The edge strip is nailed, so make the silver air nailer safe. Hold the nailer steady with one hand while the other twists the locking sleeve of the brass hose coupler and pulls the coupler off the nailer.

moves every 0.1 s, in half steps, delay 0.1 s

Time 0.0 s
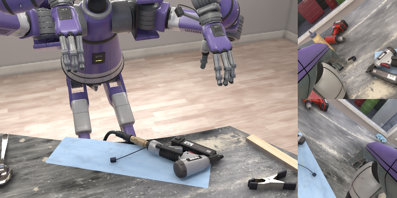C529 R450586463500600500531500405096t515488623i521606624m504606625r487607622e370558475 L545601470500600500469500595096t515512623i521394624m504394625r488393622e572592548

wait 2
Li501500500r500511501
Li502500500m501500500r500542494
Lm502500500r502564467
Li502500500r503553448
Lr503526454
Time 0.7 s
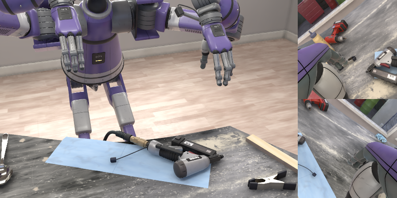C529 R450586463500600500531500405096t515488623i521606624m504606625r487607622e370558475 L545601470500600500469500595096t515512623i523394624m505394625r488448604e572592548

Lr501503475
Lr500500491
Lr500499496
hold
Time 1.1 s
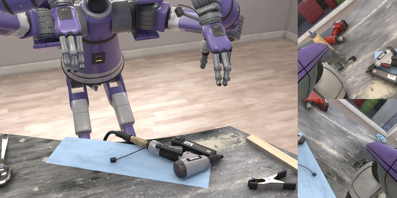C529 R450586463500600500531500405096t515488623i521606624m504606625r487607622e370558475 L545601470500600500469500595096t515512623i524395624m506394625r490460567e572592548

Ri501500500r500489501
Ri502500500m501500500r500458494
Rm502500500r502436467
Rm502500500r503448447
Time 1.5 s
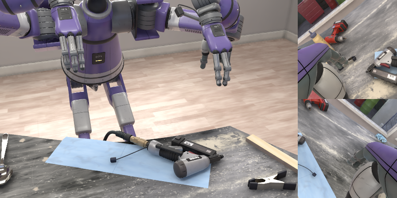C529 R450586463500600500531500405096t515488623i523605624m505606625r488565615e370558475 L545601470500600500469500595096t515512623i524395624m506394625r490460566e572592548

Ri501500500r502476456
Rr501496478
Rr500499493
Ri500498501r500500495 Li500502501
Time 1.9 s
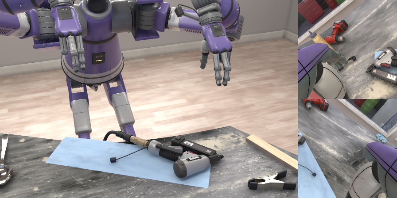C529 R450586463500600500531500405096t515488623i524605624m506606625r490540570e370558475 L545601470500600500469500595096t515512623i524395624m506394625r490460566e572592548

R502502499504504499500t500506501i500491501m500494500 L499502498500502500500t500494501i500509501m500506500
R503506497510510494500t500511501i500486501m500488500 L496504495500504500500t500489501i500514501m500512500
R509512495520520486500t500511501i500488500m500488500 L492506490502508499500t500489501i500512500m500512500
R512516491533534479500t500512500i500490499m500488500 L488510485502514499500t500488500i500510499m500512500
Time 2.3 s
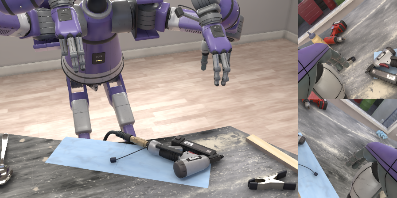C529 R451587462505600507524506403082t515497624i524592626m506596625r490540567e370559474 L544602469500600500472500596081t515503624i524408626m506404625r490460566e572592547

R515522488542546475500t500513500i500489500m500488500 L484512481503518501500t500487500i500511500m500512500
R518528486550556470500t500513500i500488500m500488500 L480516476504520500500t500487500i500511500m500512500
R518534486555560470500t500513500i500487500m500488500 L477518475504522499500t500494500i500506500m500510500
R517536489556564474500t500511500i500490500m500488500e493528494 L476520473502524499500t500496500i500504500m500505500
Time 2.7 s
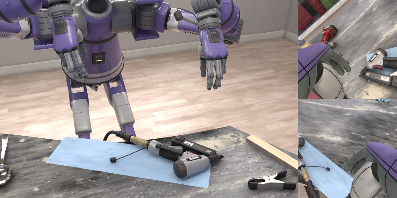C529 R455592461532589533493537407053t515512624i523578625m506582625r490540567e371565472 L541605465501600503485497599055t515489624i524420625m506418625r490460566e570594543

R520536490556566478500t500510500i500495500m500493500e500524494 L477520475502522499500t500497500m500503500
R520534492557566482500t500502500i500497500m500495500e498524494 L478518476502522499500t500501500i500500501m501500500
R519536493557566486500t500502500m500497500 L478520476500520500500t500492500i500505500m500505499r500500499
R519536493557566491500t500502500i500498500r500500499 L480520476500520500500t500498500i500501500m500501500r499500500
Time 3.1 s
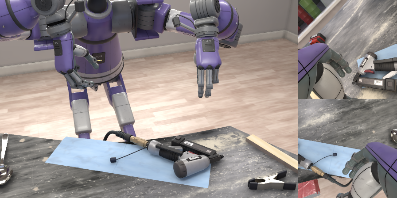C529 R461598460561567543463572441039t515519624i523572625m506573625r490540567e371570471 L536609460502600504501496600051t515487624i524421626m506421625r490460566e569596539

R521540494558566495500t501513498i500493499m500493498r500500497 L481522478500520500500t500491499i500504499m500504499r500500499
R522540496559566498500t500502500i500499500m500498500r500500499 L481522478500520500500t500501500i500498500m500498501r500500501
R520540496559566503500i500502500m500501500r500500501 L479524478499518498500i500498500m500499500
R521540498560568506500e510520492 L479524478499518498500
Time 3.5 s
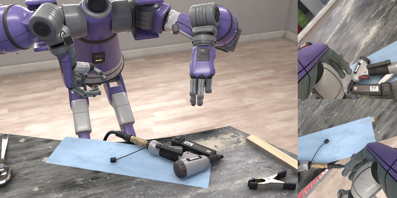C529 R466606458581549533449586497031t515524624i523570625m506570625r490540565e372576469 L532614455503600504515496599046t515483624i524423625m506422625r490460566e566598535

R523540498560566511500i500502500e512516493 L481524478499518498500e492508484
R525540497561562513500e514520492 L482524477500518500500e490506487
R525540497562562515500t500499500 L481520478497518499500
R523546498562560517500 L479528480497516499500
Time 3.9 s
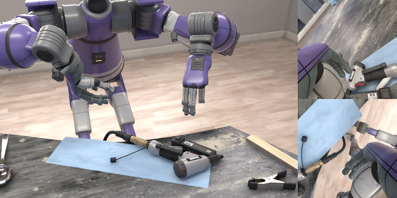C529 R471614457588546514454569555035t515522624i524572625m506572625r490540566e375580467 L528619450504600503528496596048t515485624i524422625m506422625r490460566e564600532

R525540497564558520500 L482524481497516499500
R525542497564556522500 L482526481497516499500
R526544496566554526500 L481528479497516499500
R526544494566552526500e525524492 L481526479497514499500
